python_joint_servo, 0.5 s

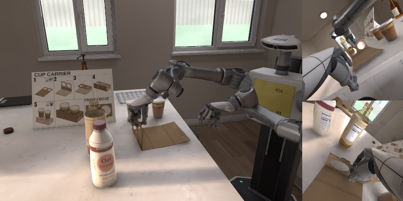R joints 91 52 -79 86 64 -80 81, 804 -234 74, 1 0 -100, 91 -41 0, 0, tips 20 49 121, 19 63 122, 7 48 69, -11 45 61. L joints 82 36 -78 137 18 -91 94, 538 -80 63, 43 -19 -88, -81 35 -47, 21, tips 15 -25 122, 17 -77 124, 7 -47 80, -11 -44 71. Torso joints 587. Base. Camera 1289 545 540, -54 -76 -35, -81 58 -1
right.servo_j([1.586, 0.911, -1.380, 1.507, 1.112, -1.393, 1.408])
right.gripper.move(0.000)
right.move_thumb(0.020, 0.049, 0.121)
right.move_index(0.019, 0.063, 0.122)
right.move_middle(0.007, 0.048, 0.069)
right.move_ring(-0.011, 0.045, 0.061)
left.servo_j([1.425, 0.624, -1.368, 2.383, 0.318, -1.593, 1.647])
left.gripper.move(0.021)
left.move_thumb(0.015, -0.025, 0.122)
left.move_index(0.017, -0.077, 0.124)
left.move_middle(0.007, -0.047, 0.080)
left.move_ring(-0.011, -0.044, 0.071)
torso.move(0.587)
base.move(0.000, 0.000, 0.000)

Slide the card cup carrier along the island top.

right.servo_j([1.612, 0.925, -1.383, 1.699, 1.122, -1.482, 1.557])
right.move_thumb(0.019, 0.050, 0.120)
right.move_index(0.019, 0.061, 0.122)
right.move_middle(0.007, 0.048, 0.068)
left.servo_j([1.430, 0.624, -1.363, 2.383, 0.326, -1.594, 1.646])
left.move_thumb(0.015, -0.026, 0.122)
torso.move(0.584)
